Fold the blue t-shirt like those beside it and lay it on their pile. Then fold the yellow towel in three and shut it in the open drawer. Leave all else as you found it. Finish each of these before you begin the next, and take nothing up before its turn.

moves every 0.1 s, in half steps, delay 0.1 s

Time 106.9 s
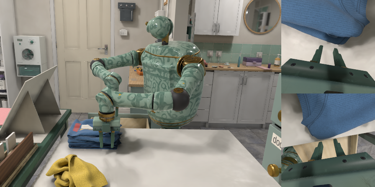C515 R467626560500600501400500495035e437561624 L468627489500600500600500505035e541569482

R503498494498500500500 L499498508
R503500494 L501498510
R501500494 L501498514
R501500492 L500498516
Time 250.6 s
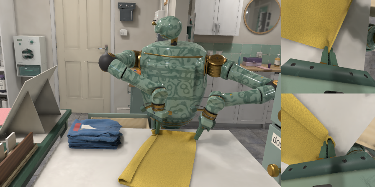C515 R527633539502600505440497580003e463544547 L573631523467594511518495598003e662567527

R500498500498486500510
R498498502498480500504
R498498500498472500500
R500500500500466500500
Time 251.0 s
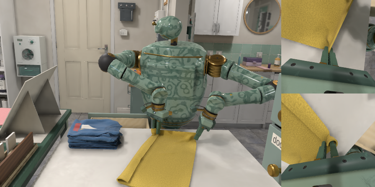C515 R526633539501600504433498574013e462544547 L573631523467594511518495598003e662567527

R500500500500464500496
R500500500500464500504
R500500500498462500510
R500500500498462500504
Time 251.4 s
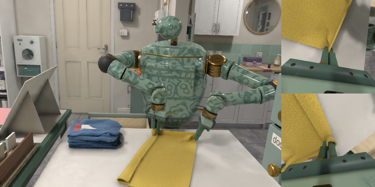C515 R526633538501600504416498555007e462545547 L573631523467594511518495598003e662567527

R500498500498464500500
R500498500500464500500e496512502
R498500500500462500505
R498500500498462500500
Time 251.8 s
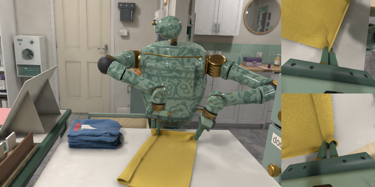C515 R526633538500600503405499530011e461547547 L573631523467594511518495598003e662567527

R500500500498462500503
R500500500498464500500
R500500500500464502503
R498500500500464502500
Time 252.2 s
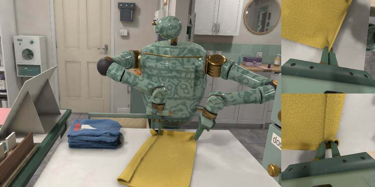C515 R526633538500600501400500503018e460549548 L573631523467594511518495598003e662567527

R500500498500462500503
R498500498498462500500
R498498498498466500500
R498498498498470500500
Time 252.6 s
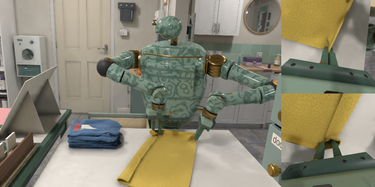C515 R526633537500600500403500476024e460550548 L573631523467594511518495598003e662567527

R496500498
R494500497500508500500
R494498495502528500503
R495498493502538500500
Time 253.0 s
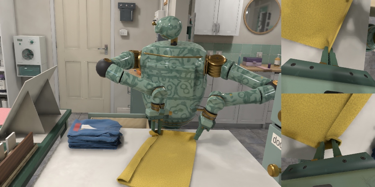C515 R525633537501600500405500469024e459550548 L573631523467594511518495598003e662567527

R495498493502540500500
R495498493502538500500
R495498493502538500500
R495498493500538500500
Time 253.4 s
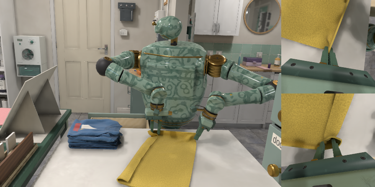C515 R524632535500600502400500493024e459549548 L573631523467594511518495598003e662567527

R495498491500538500500e498500502
R495498491500536498500
R495498493502536498500
R495496493502538500500
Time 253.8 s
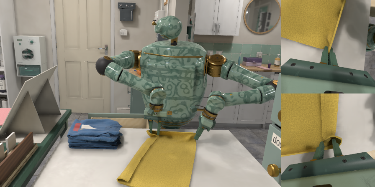C515 R523632533501600502403501523027e458548549 L573631523467594511518495598003e662567528

R495496491500538500500
R495498491500536500500
R495498493502532500500
hold
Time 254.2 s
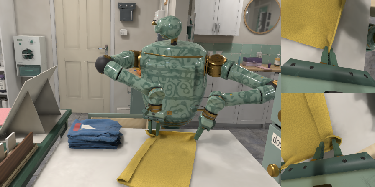C515 R522632532502600503411500546027e458547549 L573631523467594511518495598003e662567527

hold
R500500500498500500500
hold
hold
